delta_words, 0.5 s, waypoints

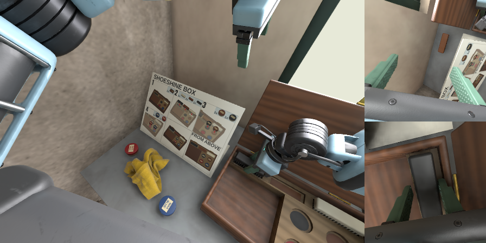R 240 447 222, -17 97 19, 60 -6 80, 43. L 164 105 346, 32 86 40, -52 51 -68, 88. Base. Head 17 46. Camera 510, 0 72 69, 100 0 0

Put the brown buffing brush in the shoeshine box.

R down 1 away 1 tipright 1 close 5 L right 0 B500500500
